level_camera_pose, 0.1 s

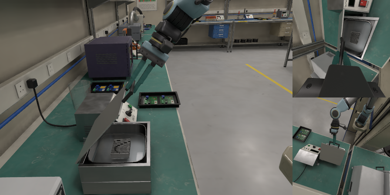R -51 232 606, -58 80 -16, 81 58 -1, 11. Camera 1395, -1 40 91, 100 3 0
R487558402442580484581558499011

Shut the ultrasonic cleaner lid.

R496567401444581484582557500000
